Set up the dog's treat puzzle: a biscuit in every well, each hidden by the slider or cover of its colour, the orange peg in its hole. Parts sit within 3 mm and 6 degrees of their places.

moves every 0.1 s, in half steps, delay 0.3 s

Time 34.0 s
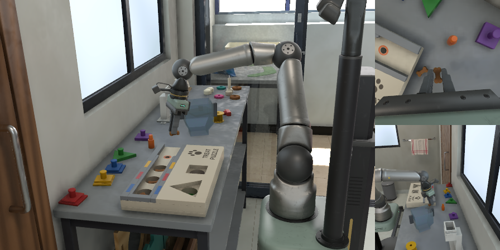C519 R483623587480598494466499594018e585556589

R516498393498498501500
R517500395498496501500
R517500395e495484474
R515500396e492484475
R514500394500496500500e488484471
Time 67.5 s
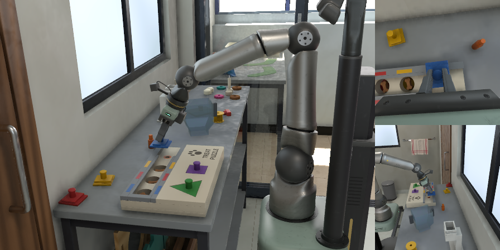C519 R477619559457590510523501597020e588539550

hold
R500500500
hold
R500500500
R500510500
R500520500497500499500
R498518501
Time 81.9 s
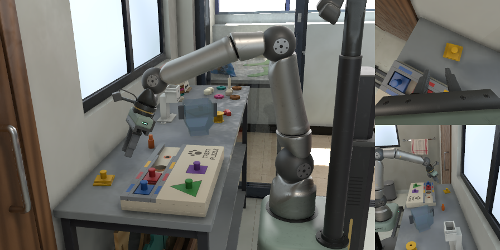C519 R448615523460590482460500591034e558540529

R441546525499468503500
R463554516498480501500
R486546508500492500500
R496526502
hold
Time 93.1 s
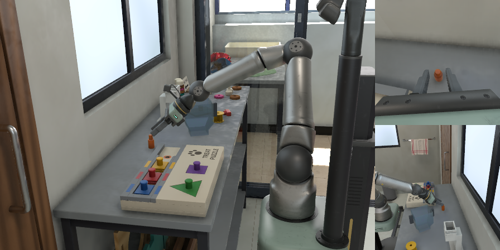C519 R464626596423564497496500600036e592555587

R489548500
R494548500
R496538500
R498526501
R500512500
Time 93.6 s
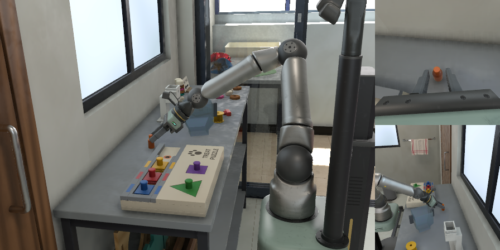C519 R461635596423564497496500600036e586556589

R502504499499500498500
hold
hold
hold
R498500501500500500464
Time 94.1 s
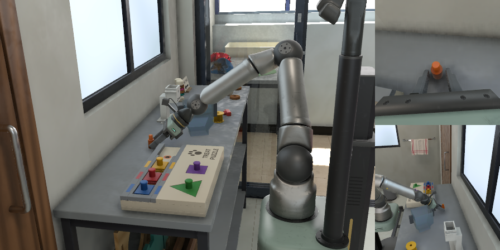C519 R461639596424565497496500600036e585557590

hold
R500500500
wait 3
R502496499501500491500
R504490498500500480500
R508486499501500471500
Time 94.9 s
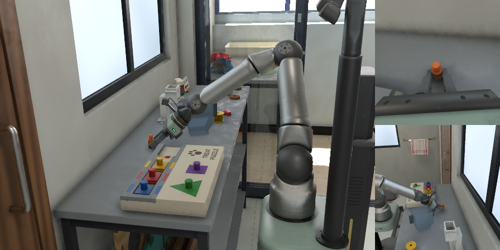C519 R461639596424565497496500600022e585557590

R514488498501502467500
R523490497502500464500
R529492496502500462500
R537494495501500461500
R542494491502500462500
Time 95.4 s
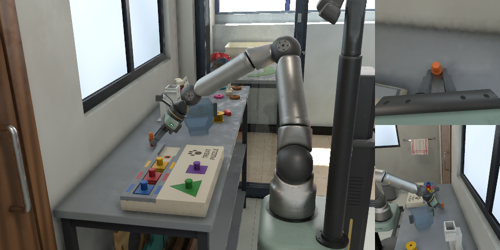C519 R464636595441580498497500600022e579551582

R546494491502500462500
R550498490502500462500
R553500491502500462500
R553500491502500462500
R553500491501500461500
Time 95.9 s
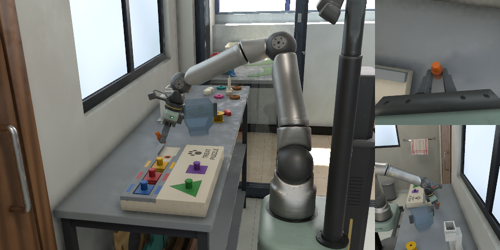C519 R476634593476597499497500600022e574547575

R550500490501500461500
R548502491502500462500
R544504492502500462500
R540506492502500462500
R534508492502500462500
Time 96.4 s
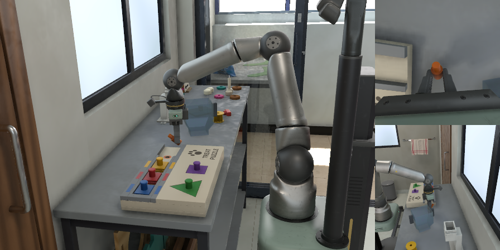C519 R489634591508600500497500600022e568547574

R526508495502500462500
R518508497502500462500
R510510498502500462500
R506512500500500465500e440536523
R502512499501500471500
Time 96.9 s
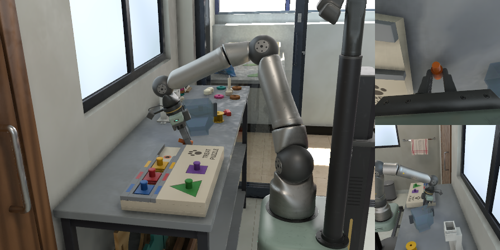C519 R499636589542591501497500600022e557553580

R502510499500500480500
R500506500501500491500
hold
hold
hold
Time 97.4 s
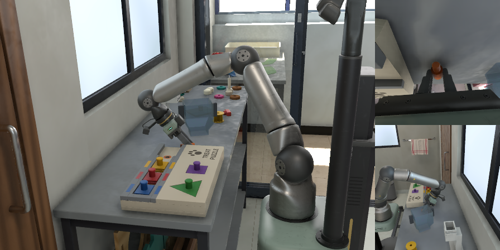C519 R500639589564576502497500600022e546560585

R500500500500500500510
R500500500500500500508
hold
hold
hold
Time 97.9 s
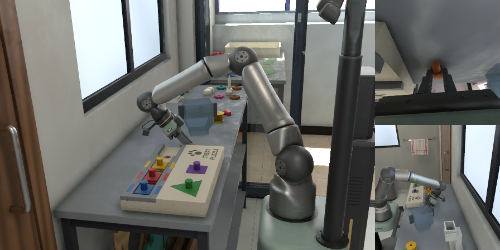C519 R500639589564576502497500600031e546560585

hold
R500502500499500509500
R500504500497500519500
R502502499498500527500
R500502500500500535500
R500500500498500538500e562460467
R498500501498500538500
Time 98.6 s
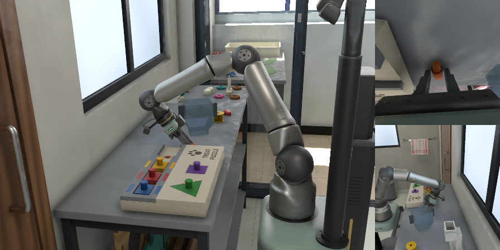C519 R500640589557582501497501600030e552557583

R497500499498500538500
R500500500498500538500
R498500501498500538500
R498498501498500538500
R498498501498500538500e548474439
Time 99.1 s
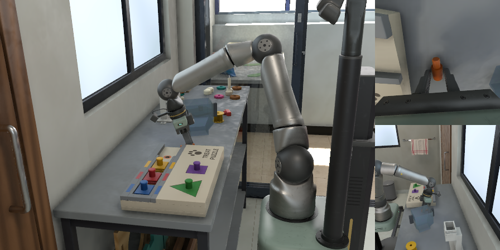C519 R500640589525597500497501600030e569547573

R500500500498500538500
R499500498498500538500
R500500500498500536500
R499502503498500536500
R499500503498502538500
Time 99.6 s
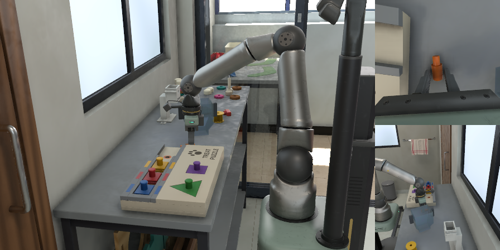C519 R499640588486599499496500600030e582541558

R500498500498502538500
R500498500498500538500
R498498501498500538500
R500498500498500538500
R500500500498500538500
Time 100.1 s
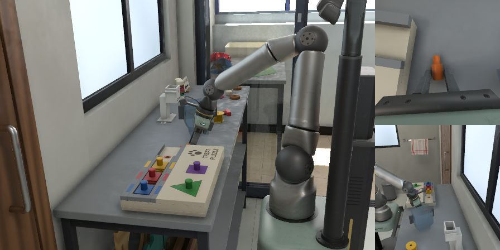C519 R499640589456590498497500600030e602545563

R500500500500500535500
R500498500499500529500
R500498500500500520500
R500500500500500511500
hold
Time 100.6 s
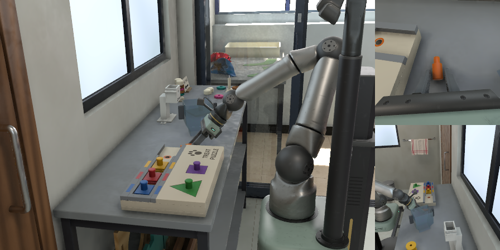C519 R499639589427568498497500600030e620556574

hold
R500500500499500498470
hold
hold
hold
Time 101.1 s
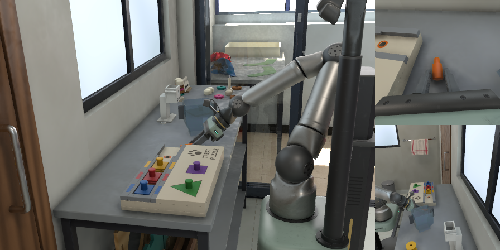C519 R499639589424565498497500600028e622558576

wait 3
Re496494495
Re491488489
Re490488487
Re490488487
Re487486486
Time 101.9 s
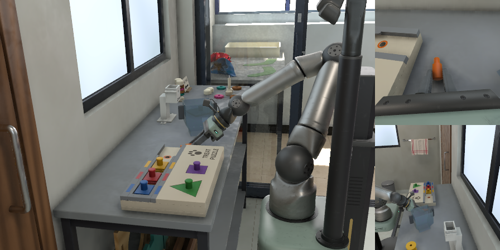C519 R499639589424565498497500600022e621557574

Re487486486
Re487488486
Re487488484
Re484486483
Re484484483
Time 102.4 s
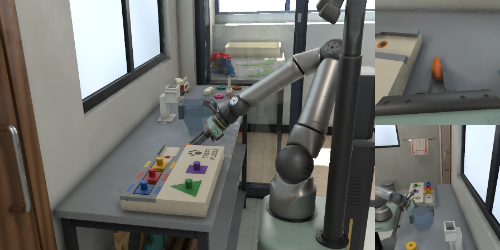C519 R499639589424565498497500600022e618554570

Re481484482
Re480484478
Re477482475
Re472480470
Re466478466
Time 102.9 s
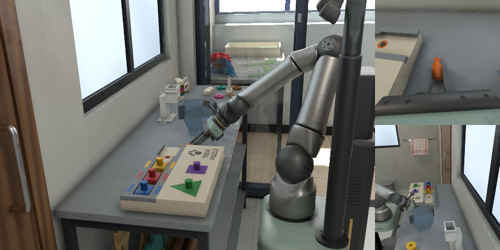C519 R499639589424565498497500600022e613549565

Re460476461
Re451474456
Re442474451
Re436476447
R500488500e465486458
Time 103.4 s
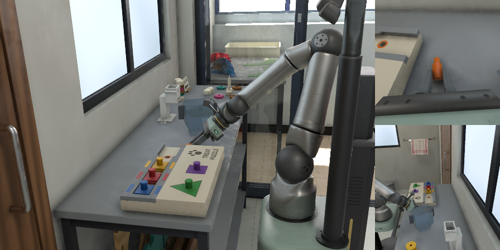C519 R499639589424565498497500600022e603543555

R500464500e515500474
R499438498e542504471
R496418495500500496500e542504456
R493416490501500487500e520500444
R490428481501498476500
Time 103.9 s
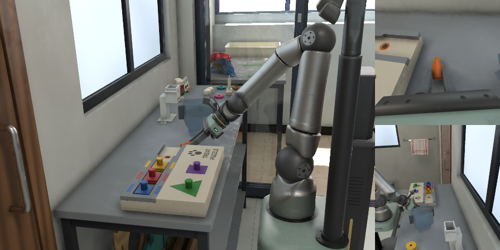C519 R499632588424565498497500600022e600540544

R485450474500498470500
R484478472500500465500
R484496472500500465500
R485504474500500465500
R485504474500500465500
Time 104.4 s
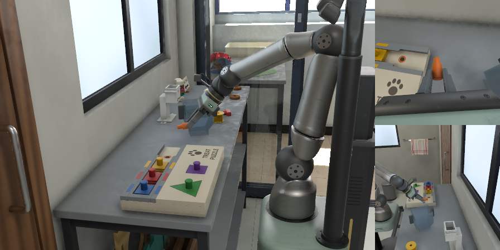C519 R496615583441581498496500600022e598539533

R485504474500500465500
R486504473500500465500
R486504473500500465500
R486502473500500465500
R486502473503500466500
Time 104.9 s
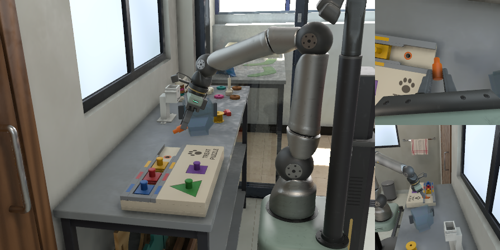C519 R492616577468595498496500600022e585537534

R486500473503500466500
R486500471500500465500
R485500474500500465500
R485500474500500465500
R486500473500500465500
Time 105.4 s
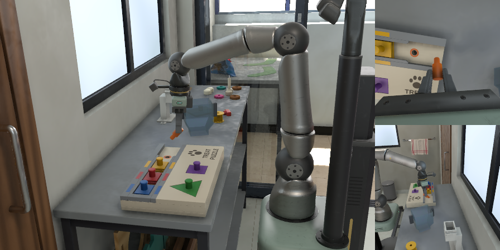C519 R488617569504600500497500600022e568538537

R486500471500498465500
R486500473500500465500
R486500473500500465500
R486504473500500465500
R486508473500500465500
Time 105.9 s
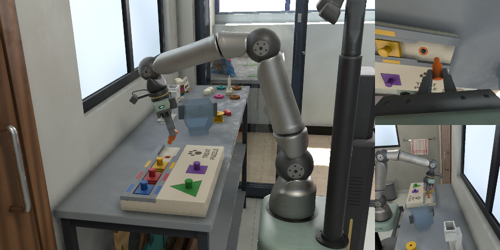C519 R484616562533594501496500600022e548543538

R486510478502500469500
R490512482501500476500
R495514487500500485500
R497520493e479514491
R499520498501500497500e488508492
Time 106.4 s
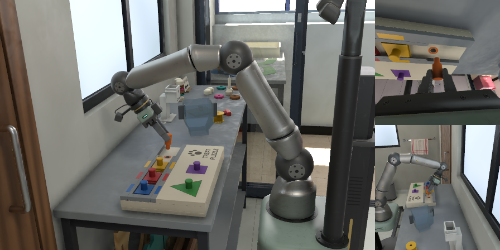C519 R481618555561579502497500600022e530551538

R500512500
hold
R500500500
hold
R500506500
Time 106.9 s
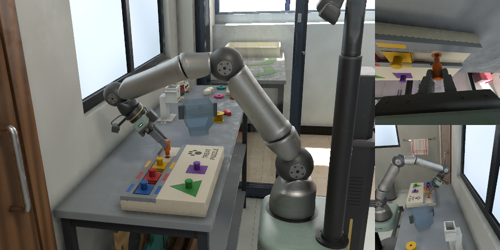C519 R480622554565576502497500600022e527553537

R498520501
R498526501498500501500
R500520500
R501514502
R500514500
R500512500
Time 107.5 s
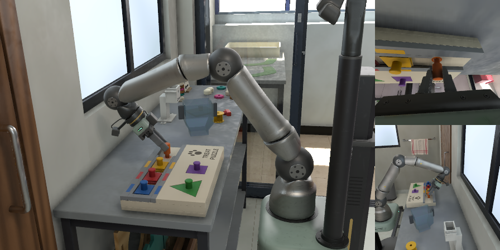C519 R480626554565576501497501600022e526554537

hold
hold
R500500500500500500510
R500500500500500500509
hold
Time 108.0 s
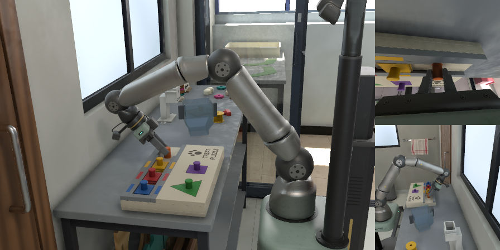C519 R480628554565576501497501600022e526554537

hold
hold
hold
R500474500
R500450500500500504500
R500448500499500518500
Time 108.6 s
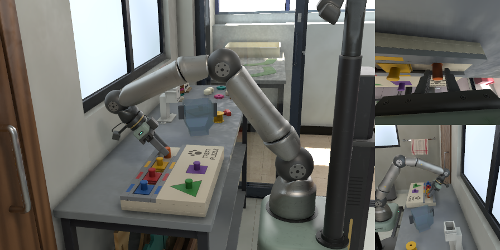C519 R480628554565576501497501600031e526554537

R500460500499500529540
R501470497500500535540
R498474496498500538529
R499476498498500538500
R499476498498500538500
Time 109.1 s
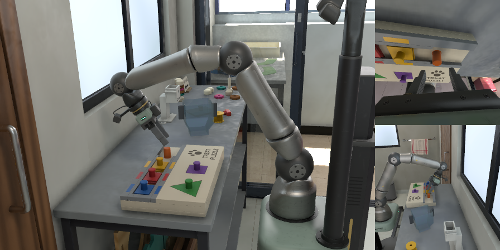C519 R480617554549587501496501600071e538547536

R499474498498500536500
R497474499498500536500
R497474499498500538500
R499472498498500538500
R498470496498500538500
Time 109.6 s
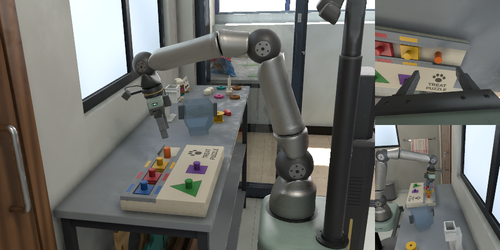C519 R479610553516599499496501600080e558540535

R497472497498500536500
R497472499498500536500
R497472499500500535500
R499476498499500529500
R500484500499500518500
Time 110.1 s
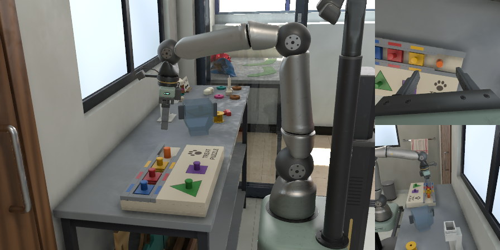C519 R479603553481598498496501600080e578537534

R501492502499500509500
hold
hold
hold
hold
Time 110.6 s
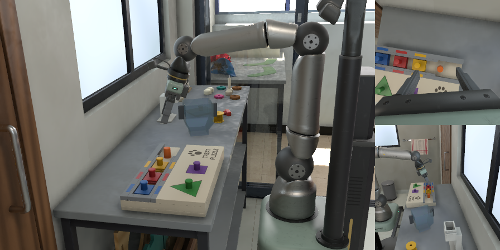C519 R479599552466594497495501600080e587537533

hold
hold
hold
hold
hold
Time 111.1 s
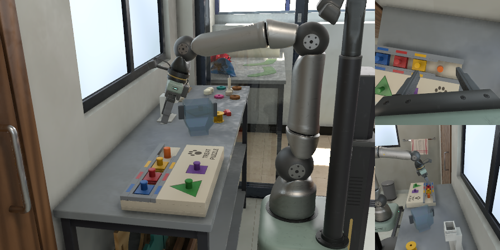C519 R479599552466594497495501600080e587537533

hold
hold
hold
hold
hold
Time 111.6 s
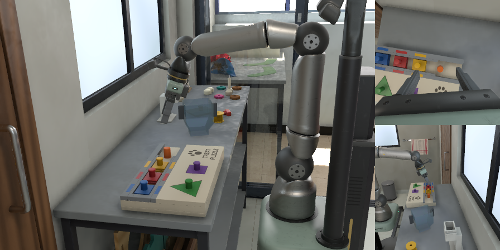C519 R479599552466594497495501600080e587537533

done
